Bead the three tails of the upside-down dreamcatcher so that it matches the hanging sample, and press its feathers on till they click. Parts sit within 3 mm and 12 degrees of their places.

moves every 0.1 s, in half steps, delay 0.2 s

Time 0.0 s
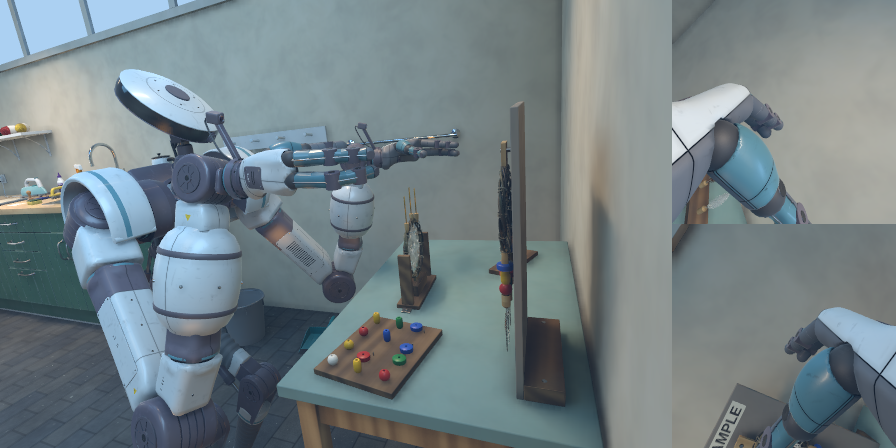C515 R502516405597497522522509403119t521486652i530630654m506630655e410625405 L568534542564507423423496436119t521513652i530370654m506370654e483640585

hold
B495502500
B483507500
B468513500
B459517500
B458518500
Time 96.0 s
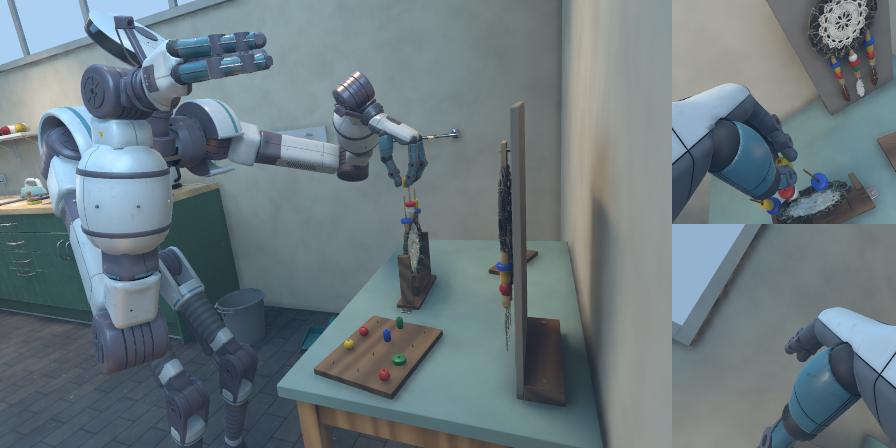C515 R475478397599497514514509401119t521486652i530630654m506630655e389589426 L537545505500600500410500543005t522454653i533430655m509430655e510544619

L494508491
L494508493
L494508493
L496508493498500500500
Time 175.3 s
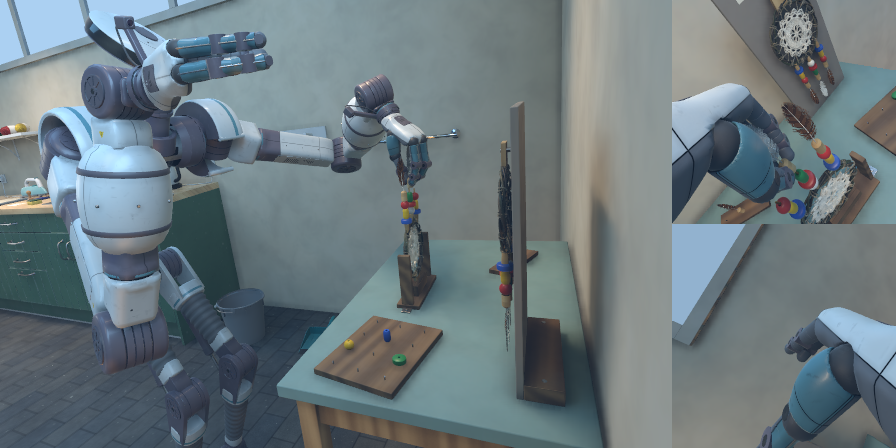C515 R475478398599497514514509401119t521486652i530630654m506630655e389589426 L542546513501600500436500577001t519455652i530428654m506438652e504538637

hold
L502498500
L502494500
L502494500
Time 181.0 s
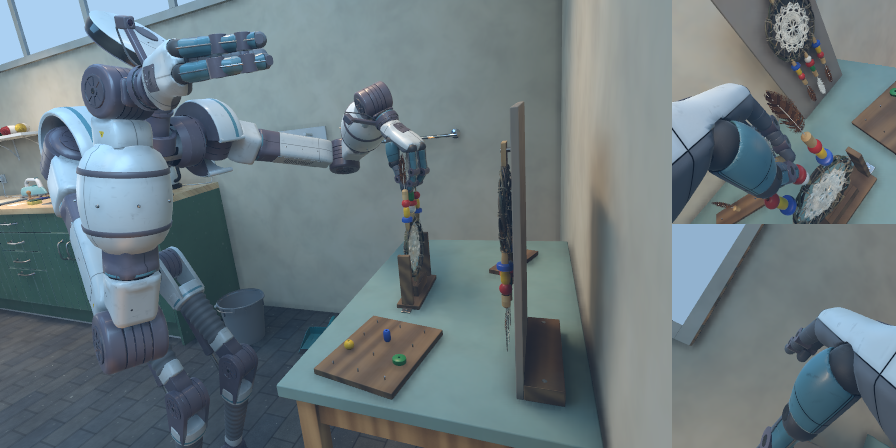C515 R475478398599497514514509401119t521486652i530630654m506630655e389589426 L541550514500600500436501577000t526451652i531431654m506442651e503539639

Lt501500500i499500500m500500499
Lt501500500i499500500
Lt500501500i499500499m500499500
Li499500499m500498500
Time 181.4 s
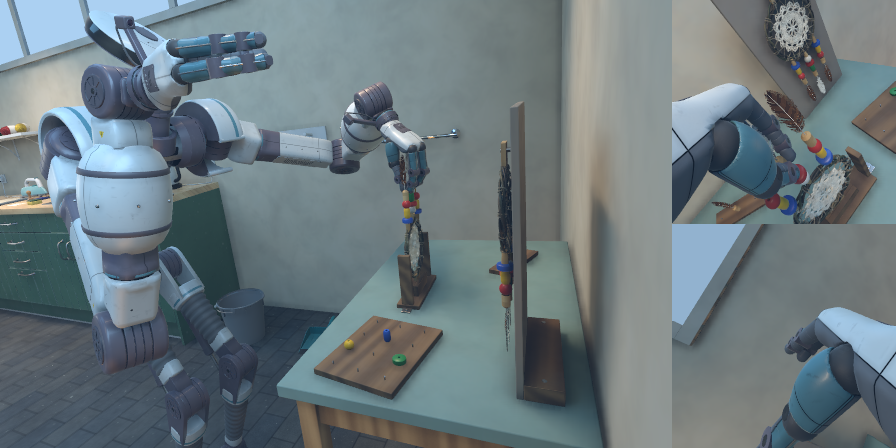C515 R475478398599497514514509401119t521486652i530630654m506630655e389589426 L541550514500600500436500577000t527452653i531429655m506442651e503539639

Lt499503500i499499499m500496501
Lt498507500i499494499m500488501
Lt496511500i499490499m500478502
L500500500t496512500i499487499m500478502
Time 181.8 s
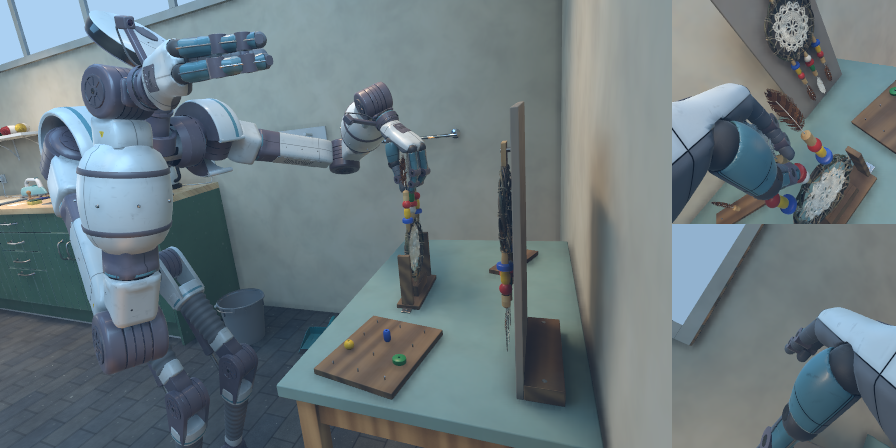C515 R475478398599497514514509401119t521486652i530630654m506630655e389589426 L541550514500600500436500577001t527454653i530425654m506440650e503539639

Lt496508501i500492501m500484503
Li500499501m500495502
Li500504501m500500502
Lt499500500
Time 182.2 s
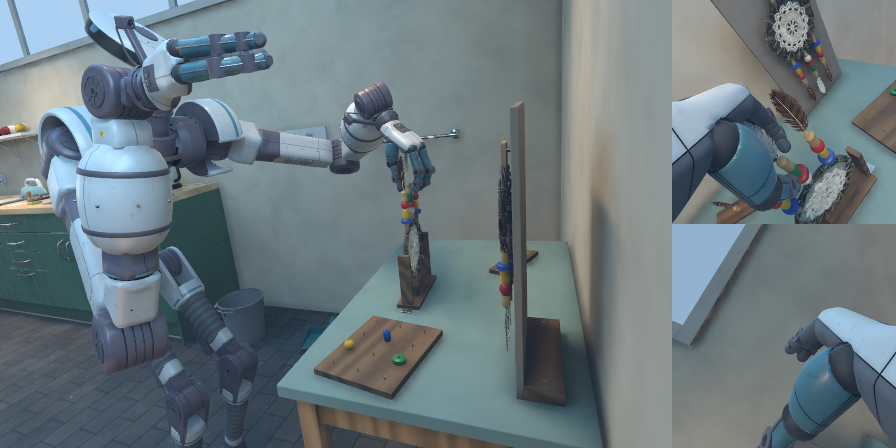C515 R475478398599497514514509401119t521486652i530630654m506630655e389589426 L541550514501600500436500577032t522466653i530413654m506416653e503539639

hold
hold
L500484500
L500464500
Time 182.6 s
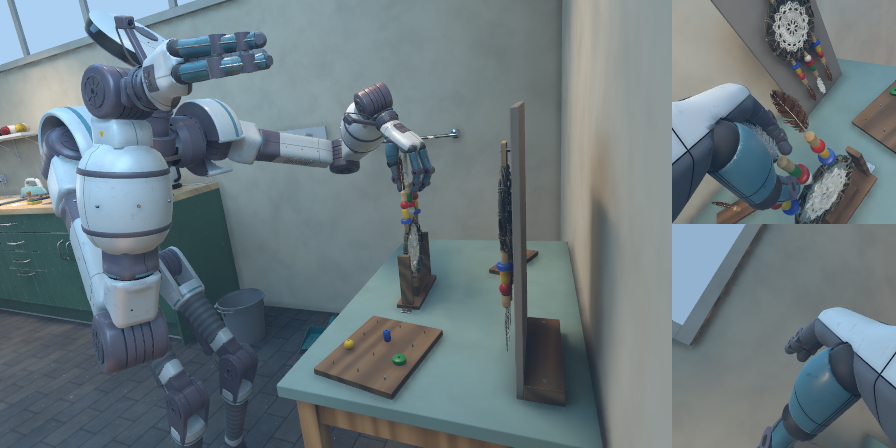C515 R475478398599497514514509401119t521486652i530630654m506630655e389589426 L541550514501600500436500577029t521467654i529417655m506417655e503539639

L500434500
L500410500
L500394500
L504394501500502500500t500499500i500501500m500501500e528460462
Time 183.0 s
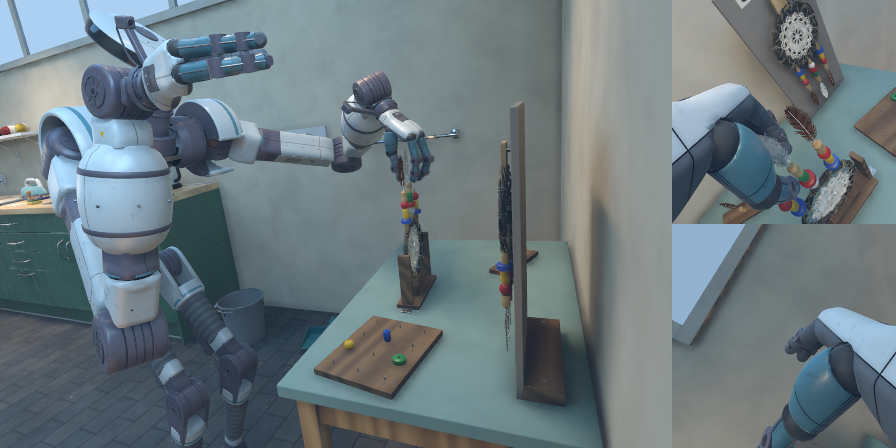C515 R475478398599497514514509401119t521486652i530630654m506630655e389589426 L541541514501600500436501577029t521467653i529417655m506417655e504537637

L527404508500504500500t500496499i500503499m500502499e523462469
L552424518500506502500t500499500i500501500m500501500e516470482
L577466528500510502500
L589510533500512500500
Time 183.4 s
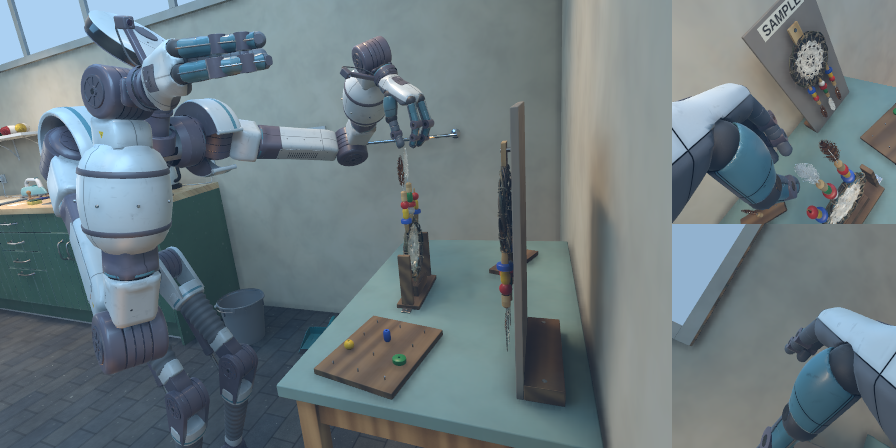C515 R475478398599497514514509401119t521486652i530630654m506630655e389589426 L544520515501600500438501578026t521465653i529419654m506418654e510530630

L586548532500514500500
L578568530500512498500
L573578527500512498500
L572578525500512498500
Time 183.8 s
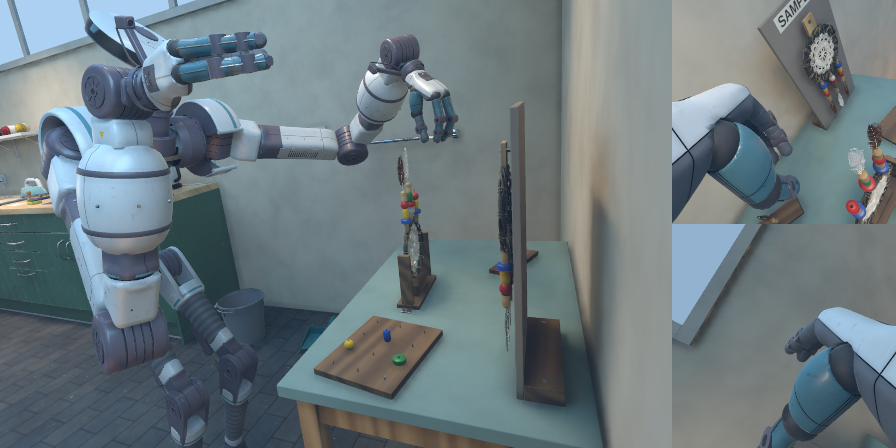C515 R475478398599497514514509401119t521486652i530630654m506630655e389589426 L563525522499600500446500584027t521466653i529418655m506418655e509530631

L572576525500512498500
L572578525500512500500
L572578525500512500500
L572578525500512498500
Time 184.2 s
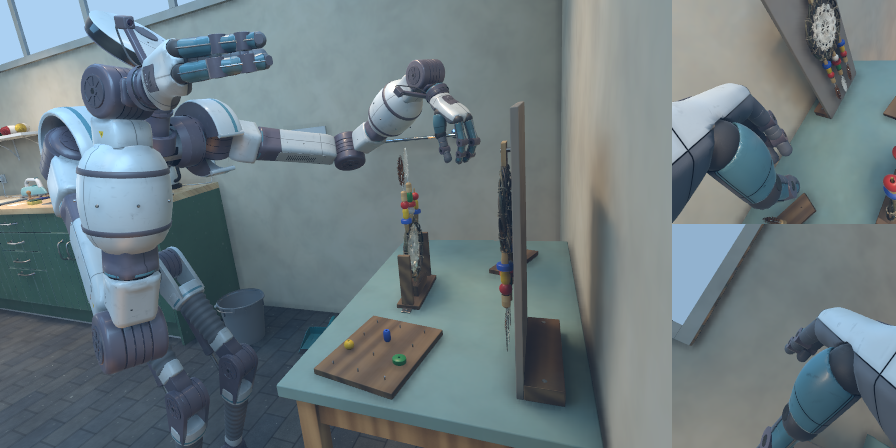C515 R475478398599497514514509401119t521486652i530630654m506630655e389589426 L576539527500600500453500588027t521466653i529418655m506418655e507534633

L573578527500512498500e501514487
L573576527501510498500
L573574527501510498500
L572578525500512498500
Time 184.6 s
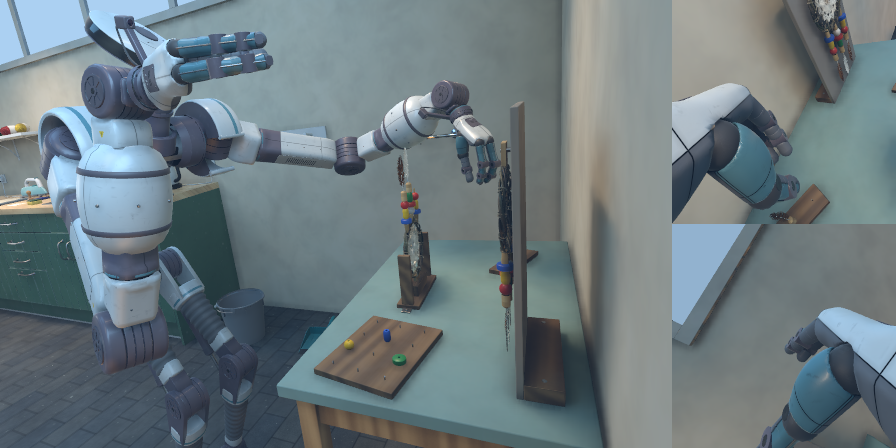C515 R475478398599497514514509401119t521486652i530630654m506630655e389589426 L592556532499600500461500592027t521466653i529418655m506418655e507539630

L572578525500512498500
L572576525502512500500
L570574524502512500500
L566570523501510498500
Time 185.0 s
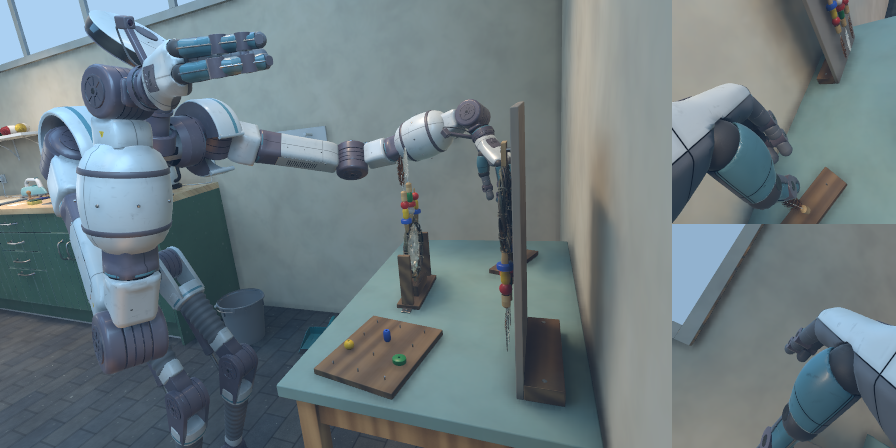C515 R475478398599497514514509401119t521486652i530630654m506630655e389589426 L607572537500600499469501595027t521466653i529418655m506418655e509542622

L552554518501508498500
L534534512
L516514504501502498500
L504502501
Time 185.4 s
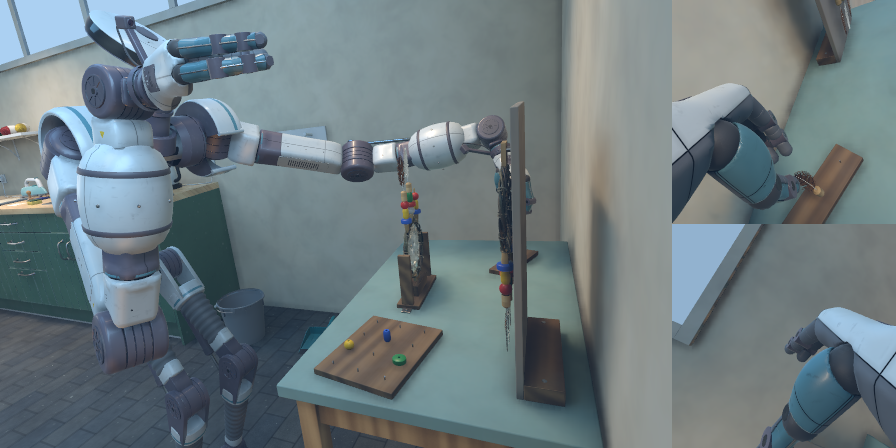C515 R475478398599497514514509401119t521486652i530630654m506630655e389589426 L619585542499600499476500597027t521466653i529418655m506418655e513542609

hold
hold
L498516500
L498534500
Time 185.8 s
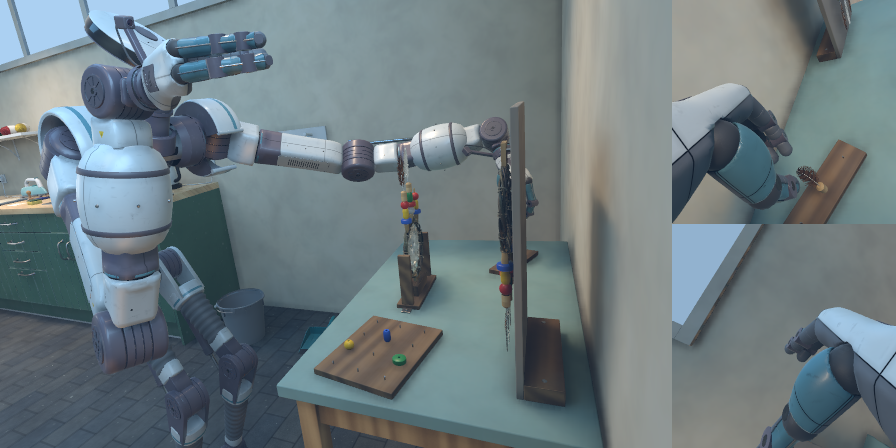C515 R475478398599497514514509401119t521486652i530630654m506630655e389589426 L620586542500600500476500597027t521466653i529418655m506418655e514541606

L498564499
L500582498
L498594499
L500588500
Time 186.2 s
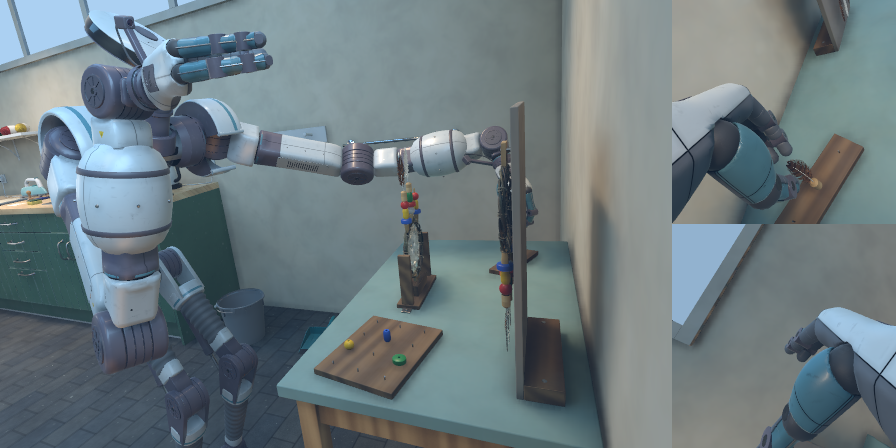C515 R475478398599497514514509401119t521486652i530630654m506630655e389589426 L620595542500600500476500597027t521466653i529418655m506418655e513544606

L500568500e497516486
L500548500
L500532500
L500528500
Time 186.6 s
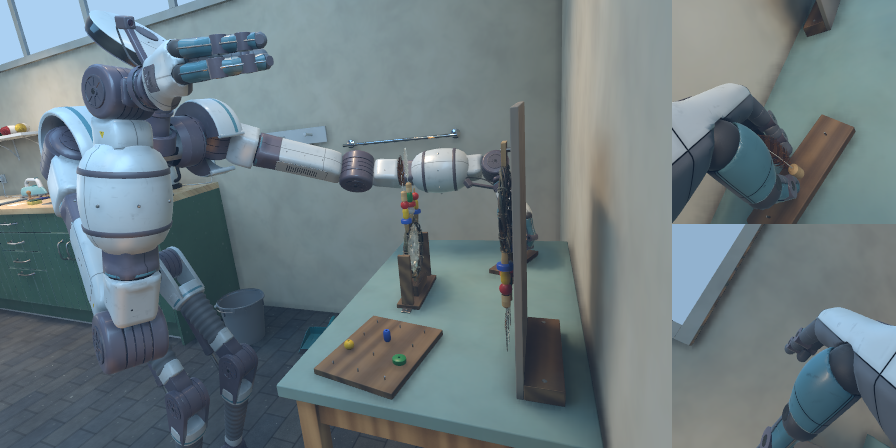C515 R475478398599497514514509401119t521486652i530630654m506630655e389589426 L620612542500600500476500597027t521466653i529418655m506418655e512549602

L500516500
hold
hold
hold
